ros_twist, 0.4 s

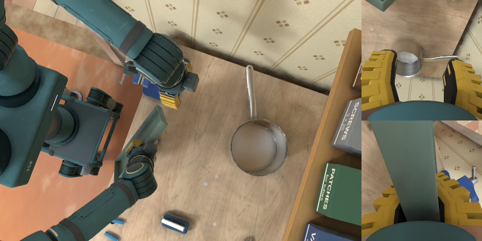R 502 55 1035, -23 34 -91, -92 22 32, 3. L 560 230 1256, 17 0 -99, 0 100 0, 55. Camera 618 101 1985, -3 7 -100, 94 34 -1

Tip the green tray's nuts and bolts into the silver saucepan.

right_twist: {linear: {x: -0.097, y: -0.008, z: -0.012}, angular: {x: 0.43, y: 0.34, z: -0.39}}
right_gripper: {position: 0.000}
left_twist: {linear: {x: 0.000, y: 0.000, z: 0.000}, angular: {x: 0.00, y: 0.00, z: 0.00}}
left_gripper: {position: 0.053}
